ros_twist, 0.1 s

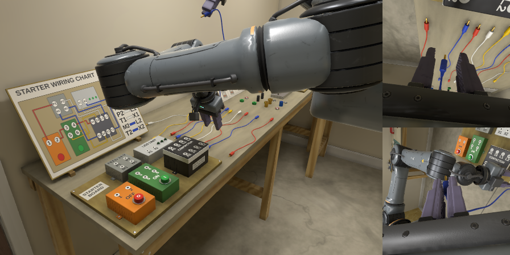R 465 -91 1320, 0 76 -65, 42 -59 -69, 10. L 428 -88 960, 2 -46 -89, 100 0 2, 35. Base. Camera -19 642 1353, 54 -72 -43, -80 -60 0

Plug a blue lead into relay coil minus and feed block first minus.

right_twist: {linear: {x: 0.000, y: 0.000, z: 0.000}, angular: {x: 0.00, y: 0.00, z: 0.00}}
right_gripper: {position: 0.000}
left_twist: {linear: {x: -0.004, y: -0.061, z: -0.009}, angular: {x: 0.00, y: 0.00, z: 0.00}}
left_gripper: {position: 0.027}
cmd_vel: {linear: {x: 0.000, y: 0.000}, angular: {z: 0.00}}
